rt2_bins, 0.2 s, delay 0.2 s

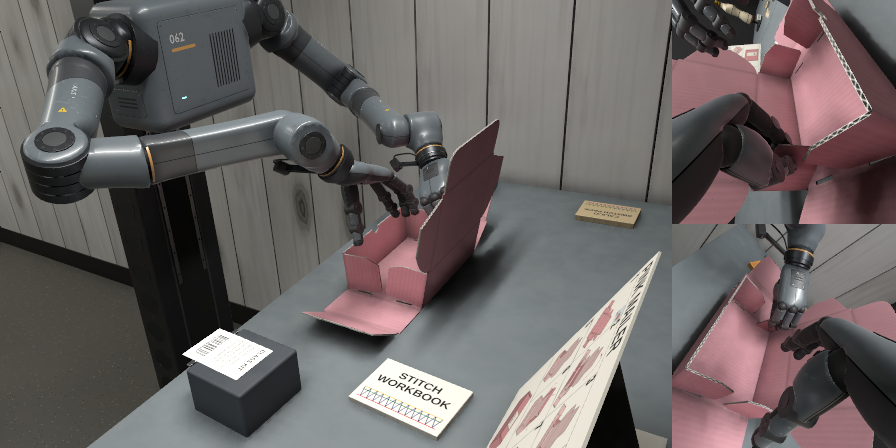R 547 -50 154, 29 4 -96, 15 98 9, 96, tips 17 -9 123, 29 103 125, 6 105 124, -18 104 121. L 578 160 59, 48 4 -88, -30 95 -11, 0, tips 18 -41 122, 24 -55 124, 6 -56 124, -13 -54 121. Base. Camera 1089 -874 627, -55 72 -43, 81 58 -8

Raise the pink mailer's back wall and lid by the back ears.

0 130 128 126 127 125 127 16 128 129 127 128 126 128 128 127 128 128 126 128 128 128 128 128 128 128 254 128 128 128 128 128 128 128 128 128 128 128 128 128 128 128
